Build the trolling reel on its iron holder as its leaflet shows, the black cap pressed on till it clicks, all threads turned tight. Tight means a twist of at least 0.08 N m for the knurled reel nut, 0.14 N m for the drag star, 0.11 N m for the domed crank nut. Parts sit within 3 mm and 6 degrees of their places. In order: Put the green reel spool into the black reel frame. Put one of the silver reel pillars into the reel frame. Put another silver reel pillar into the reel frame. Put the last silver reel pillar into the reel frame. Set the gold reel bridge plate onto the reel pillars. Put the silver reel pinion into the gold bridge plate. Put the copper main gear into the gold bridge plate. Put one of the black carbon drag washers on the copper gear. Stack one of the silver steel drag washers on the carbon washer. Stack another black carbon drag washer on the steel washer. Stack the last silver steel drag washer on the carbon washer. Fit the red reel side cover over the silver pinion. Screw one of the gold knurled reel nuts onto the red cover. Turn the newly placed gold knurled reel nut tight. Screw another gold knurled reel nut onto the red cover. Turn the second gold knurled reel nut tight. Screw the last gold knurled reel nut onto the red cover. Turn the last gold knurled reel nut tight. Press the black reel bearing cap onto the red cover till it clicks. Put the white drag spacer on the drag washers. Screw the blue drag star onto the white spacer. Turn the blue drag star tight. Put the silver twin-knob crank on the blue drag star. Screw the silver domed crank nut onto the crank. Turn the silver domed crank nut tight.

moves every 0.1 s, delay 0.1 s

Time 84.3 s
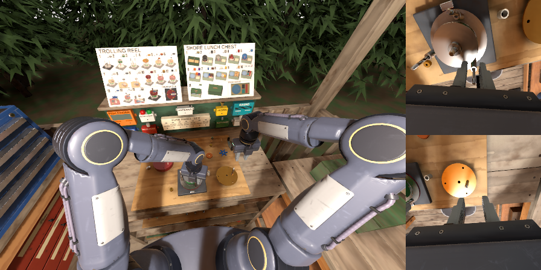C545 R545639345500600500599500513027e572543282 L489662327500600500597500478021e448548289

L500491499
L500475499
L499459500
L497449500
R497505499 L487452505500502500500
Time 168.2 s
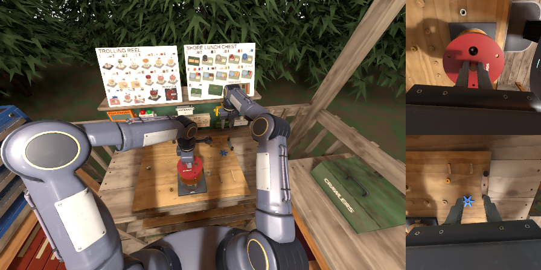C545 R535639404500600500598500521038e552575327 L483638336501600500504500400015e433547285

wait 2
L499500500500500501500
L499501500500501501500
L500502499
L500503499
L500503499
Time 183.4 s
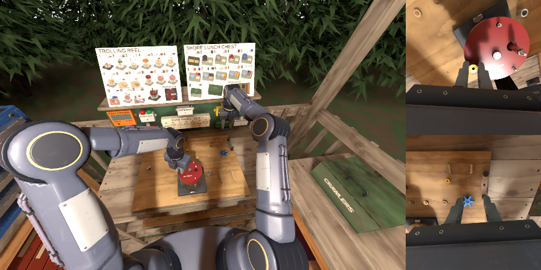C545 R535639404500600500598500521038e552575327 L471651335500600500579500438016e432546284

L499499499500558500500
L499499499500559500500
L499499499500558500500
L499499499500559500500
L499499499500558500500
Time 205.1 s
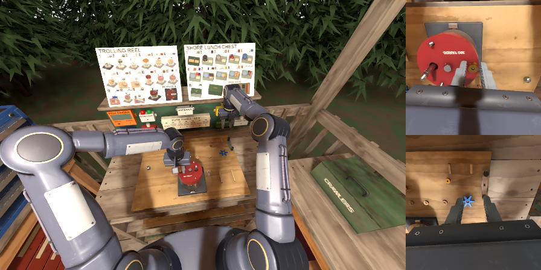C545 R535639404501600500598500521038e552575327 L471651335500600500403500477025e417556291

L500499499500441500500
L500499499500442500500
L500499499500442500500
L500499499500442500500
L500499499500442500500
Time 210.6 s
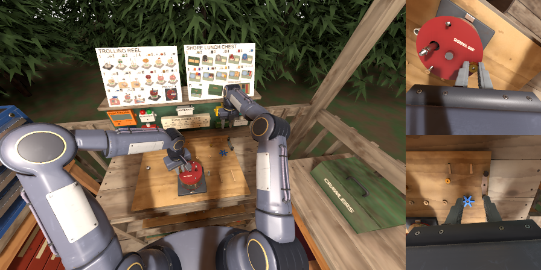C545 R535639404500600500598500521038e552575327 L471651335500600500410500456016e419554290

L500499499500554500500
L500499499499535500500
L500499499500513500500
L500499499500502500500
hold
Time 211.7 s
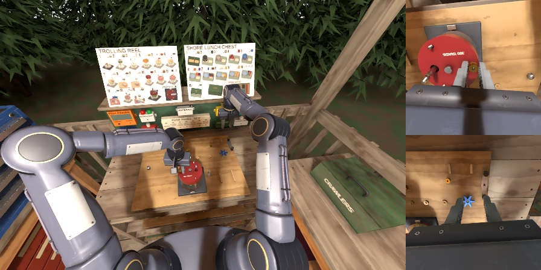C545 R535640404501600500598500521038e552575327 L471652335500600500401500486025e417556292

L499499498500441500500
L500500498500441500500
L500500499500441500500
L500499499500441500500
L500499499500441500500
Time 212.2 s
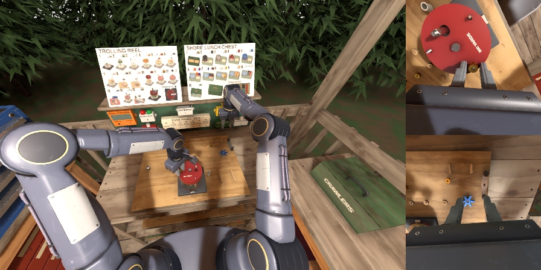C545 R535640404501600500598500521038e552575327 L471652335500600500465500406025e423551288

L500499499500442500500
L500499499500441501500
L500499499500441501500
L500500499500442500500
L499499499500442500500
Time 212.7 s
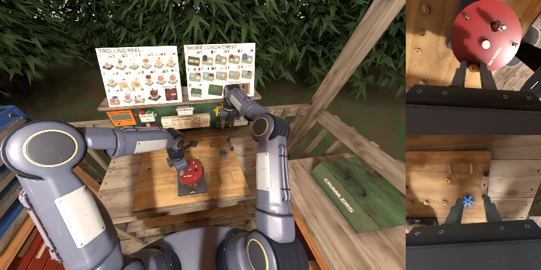C545 R535639404501600500598500521038e552575327 L471651335500600500565500424025e431547285

L499499499500440500500
L500499499500440500500
L500500499500441500500
L500500499501440500500
L500499499500440500500
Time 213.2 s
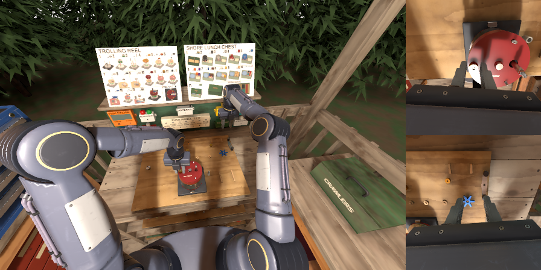C545 R535639404501600500598500521038e552575327 L471652335500600500598500521025e439544282

L500499498500441500500
L500499499500441500500
L500500499500440500500
L499500499500441500500
L499500499500441501500e516499496
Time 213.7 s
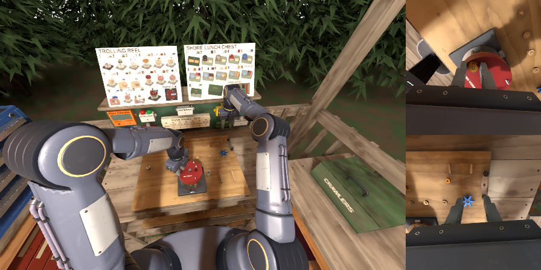C545 R535639404501600500598500521038e552575328 L471652335500600500527500596025e448542279

L500499499500444501500
L500499499500464500500
hold
hold
hold
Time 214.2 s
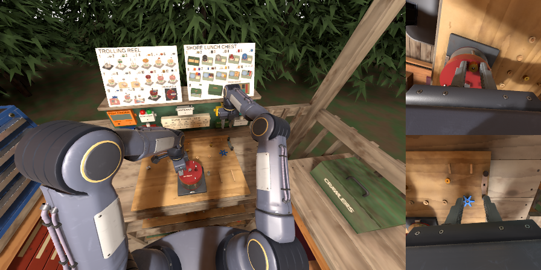C545 R535639404500600500598500521038e552575327 L471651335500600500464501593025e452542278

L499499499500504500475
L499499499500511500500
L500499499501530500500
L500500498501548500500
L500500499500557500500
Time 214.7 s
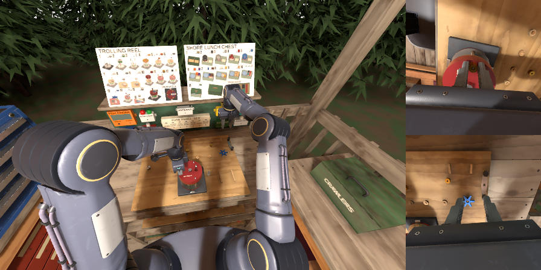C545 R535639404500600500598500521038e552575328 L471651335500600500494500600016e449542279

L500500499500558500500
L500500499500560500500
L500500499500559500500
L500500499499559500500
L500499499499558500500
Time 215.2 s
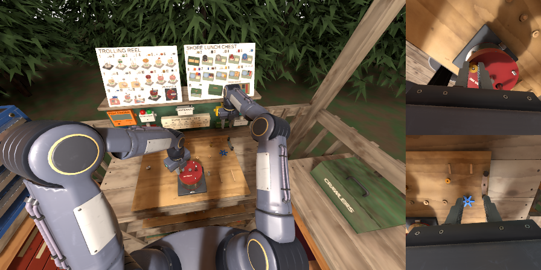C545 R535639404500600500598500521038e552575327 L471651335500600500585500553016e440544282

L500499498500559500500
L500500498500560500500
L500500498500559500500
L499499498499558500500
L499500499499559500500
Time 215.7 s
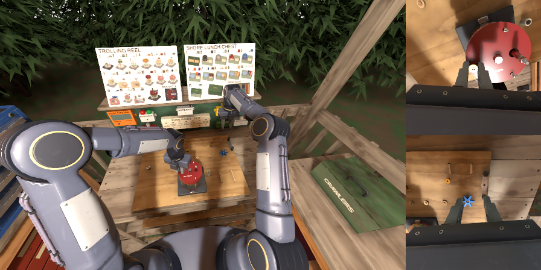C545 R535639404500600500598500521038e552575327 L471651335500600500587500451016e432547284

L499500499500560500500
L500500499500560500500
L500500499500560500500
L500500499500559500500
L500500499500560500500
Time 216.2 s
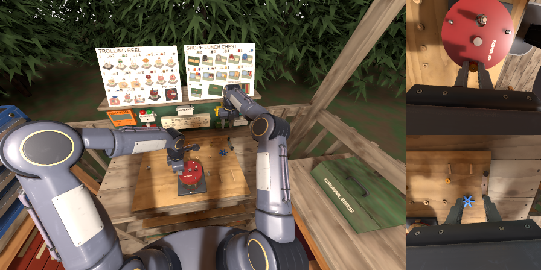C545 R535639404500600500598500521038e552575327 L471651335500600500499500400017e424550288

L500500499500560500500
L500500499500559500500
L500500499500559500500
L500500499500559500500
L500500499500559499500
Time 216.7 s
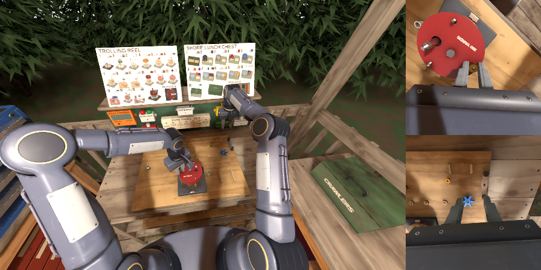C545 R535639404500600500598500521038e552575327 L471651335500600500411500454017e418555291

L500499499500556500500
L500499499500536500500
L500500499500514500500
hold
hold
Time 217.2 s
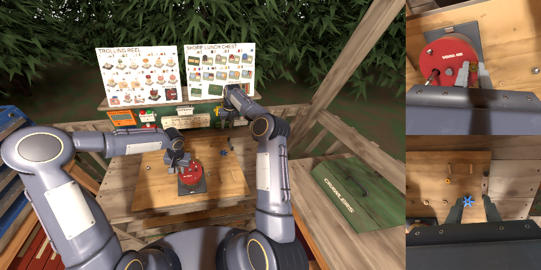C545 R535639404500600500598500521038e552575327 L471651335500600500401500516016e414558293

hold
hold
L499500498500500500515
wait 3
L500499499
hold
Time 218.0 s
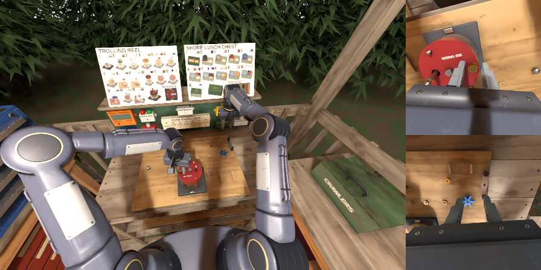C545 R535639404501600500598500521038e552575327 L471652335500600500401500516031e414558293

L501491500500499500500
L500477502500496500500
L500470510500484500500
L501476522500466500500e508498503
L501491531500453500500e513504513
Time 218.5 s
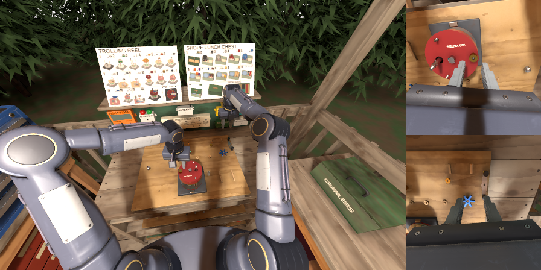C545 R535639404501600500598500521038e552575328 L471642340500600500400500491031e416556291

L502505535500446500500
L502514534500446500500
L502517535501445500500
L501518535501445501500
L501518535500445500500
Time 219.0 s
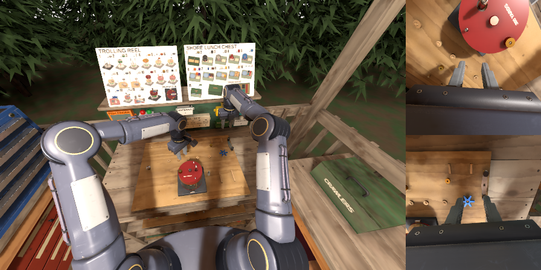C545 R535639404501600500598500521038e552575327 L472648359500600500453500412031e427561301

L501517535501445500500
L501517536501444500500
L502517535501445500500
L502518535500445500500
L502519534500446500500
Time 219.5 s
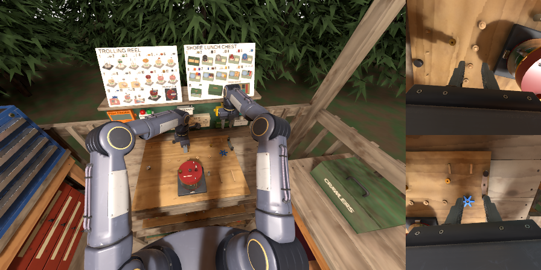C545 R535639404501600500598500521038e552575327 L473658378500600499550499413031e440572312

L501519531501451500500
L500519525501460501500
L500517516501473500500
L500512507501486500500
hold
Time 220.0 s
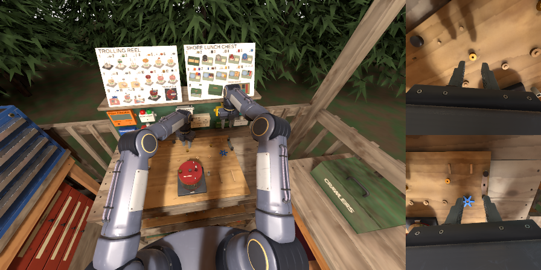C545 R535639404500600500598500521038e552575327 L474667389500600500591500458031e448584319

hold
L500499499
hold
hold
L499508498
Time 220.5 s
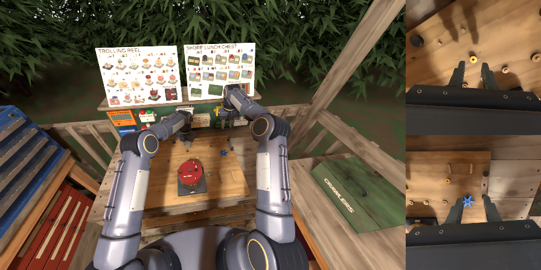C545 R535639404500600500598500521038e552575327 L474668390500600500591500459031e448584319

L499517498
L499522498
L499521498
L499516498500500499500
L499511499
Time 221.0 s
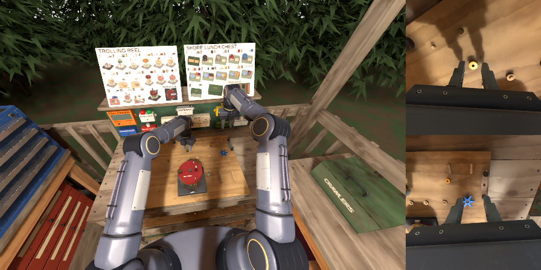C545 R535639404500600500598500521038e552575327 L473678389500600500591500459031e448589321

hold
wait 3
L500499498500500500469
hold
hold
hold
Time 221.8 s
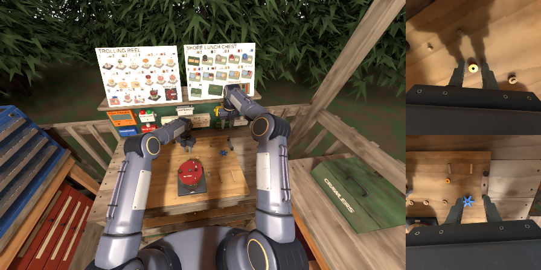C545 R535639404500600500598500521038e552575327 L474679389500600500591500459031e448589321

hold
hold
L500497498500499500500
L501485495500492501500
L503472489500481501500
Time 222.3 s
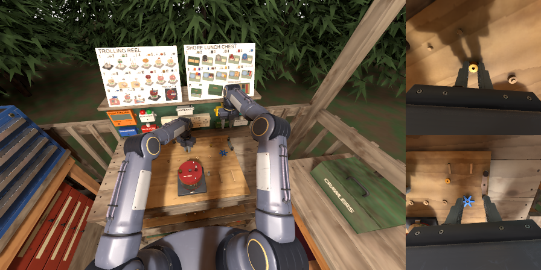C545 R535639404500600500598500521038e552575327 L474678389500600500592500460016e448588320

L506465480501465500500e499467485
L508467472500453500500
L509470468500446500500
L510474468499445500500
L509477469500445500500
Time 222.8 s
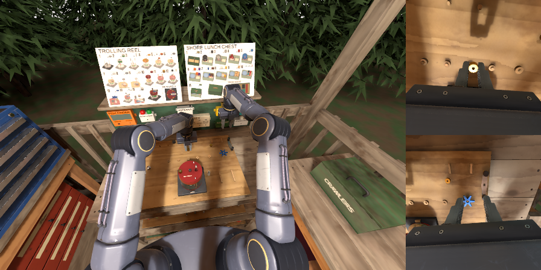C545 R535639404500600500598500521038e552575327 L477662377500600500594500534016e451568310

L509477469500445500500
L510476468500445499500
L509476468500445499500
L509477469500445500500
L509479470499445500500
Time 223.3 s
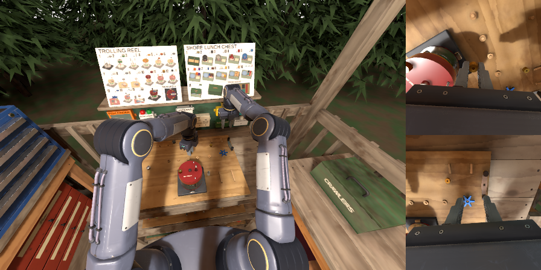C545 R535639404500600500598500521038e552575327 L482650361500600501522499597016e458553294

L509483470499447500500
L508490473500453500500
L506500480500466500500
L503508489500481500500
L500508495500492500500
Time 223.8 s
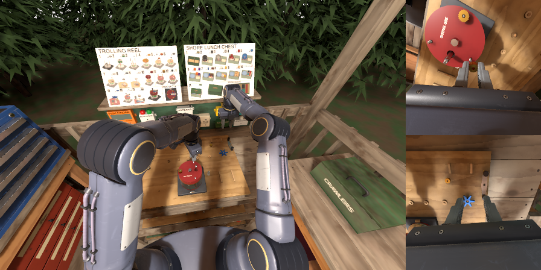C545 R535639404500600500598500521038e552575328 L486645349500600500446500584016e464548284

hold
L499499499500500500500
hold
hold
L500500499
L500501499
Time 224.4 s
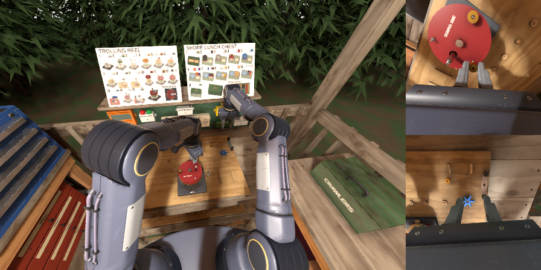C545 R535639404500600500598500521038e552575327 L487647348500600500443500582016e465548284

L500502499
L499503499
L499503499
L499503499
L500503499
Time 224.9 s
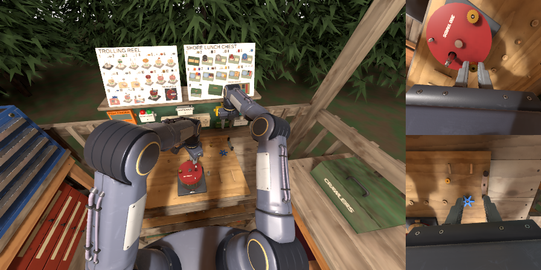C545 R535639404500600500598500521038e552575327 L487649348500600500443500582016e465548285

L500504499
L499504499
L499504499
hold
L499499499
hold
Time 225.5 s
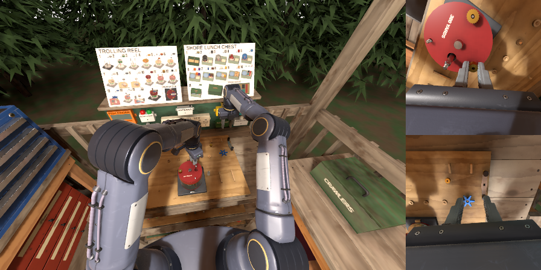C545 R535639404500600500598500521038e552575328 L487650348500600500443500582016e465549286

hold
hold
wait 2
L500499499500504500500
L500499499501511500500
L500499499501529500500
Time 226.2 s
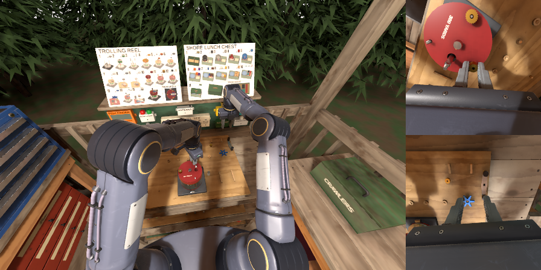C545 R535639404500600500598500521038e552575327 L487650348500600500449500586016e465549286

L500499499500547500500
L499499499500556500500
L499499499500558500500
L499499499500557500500
L500499499500558500500
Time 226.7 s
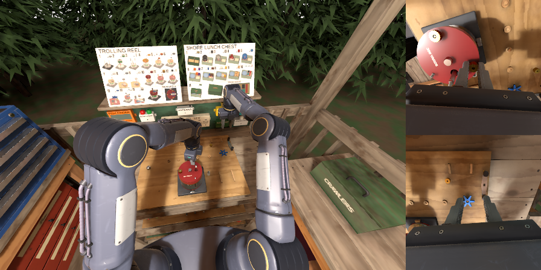C545 R535639404500600500598500521038e552575327 L487650348500600500542500591016e456549289

L500499499500558500500
L500499499500558500500
L500499499500557500500
L500499499500559500500
L500499499500557500500
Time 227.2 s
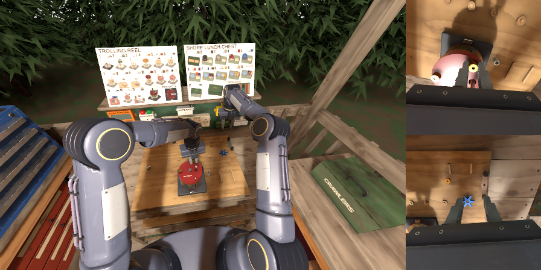C545 R535639404500600500598500521038e552575327 L487650348500600500600500508016e447551293

L500499499500558500500
L500499499500559500500
L500499499500558500500
L500499499500557500500
L500499499500559500500
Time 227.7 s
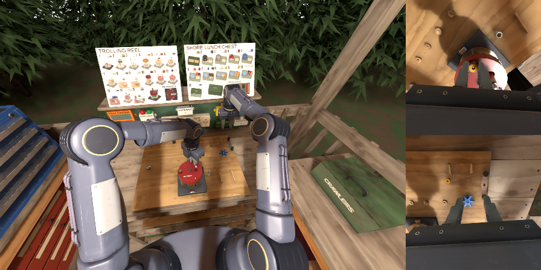C545 R535639404500600500598500521038e552575327 L487650348500600500557500418016e439555297

L500499499500559500500
L500499499500558500500e485513511
L500499499500558500500
L500499499500558500500
L500499499500557500500
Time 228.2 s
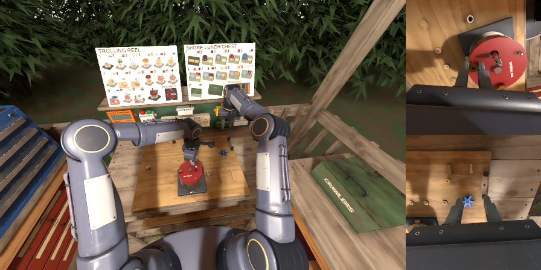C545 R535639404500600500598500521038e552575327 L487650348500600500455500411016e432560302

L500499499500558500500
L500499499500558500500
L500499499500557500500
L500499499500558500500
L500499499500554500500
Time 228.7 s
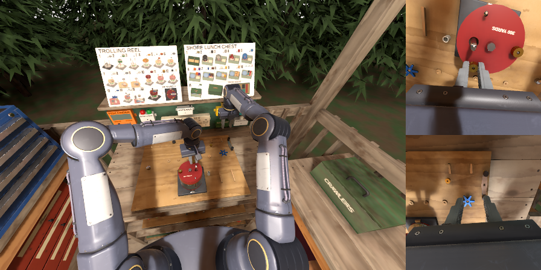C545 R535639404500600500598500521038e552575327 L487650348500600500400500495016e426566305

L500499499500535500500
L500499499500513500500
hold
hold
L500499499500496500510
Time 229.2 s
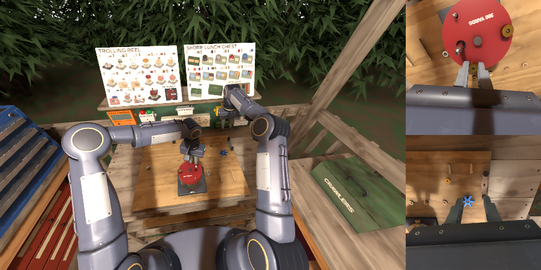C545 R535639404500600500598500521038e552575327 L487650348500600500404500527016e425568306

L500499499500489500509
L500499499500470500500
L500499499500452500500e507493497
L499500499500443500500
L499500499500443500500
